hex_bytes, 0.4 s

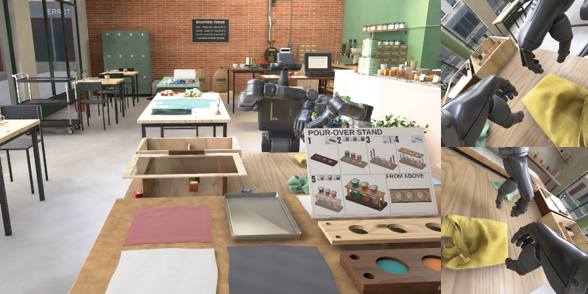R 447 464 1960, 0 100 -3, -48 -3 -88, 36, tips 15 21 124, 21 72 125, 4 73 125, -12 73 122, -27 75 109. L 454 463 1832, -3 100 1, 96 3 -26, 36, tips 15 -21 124, 21 -73 125, 4 -72 125, -13 -73 122, -27 -74 109. Base. Camera 1391, 0 26 97, 100 0 0

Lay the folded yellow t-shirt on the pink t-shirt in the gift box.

73D87A7F07E87EC8B69FA8008008008008008008008008008008008008008008007B67238048037F58359F5800800800800800800800800800800800800800800800800800800
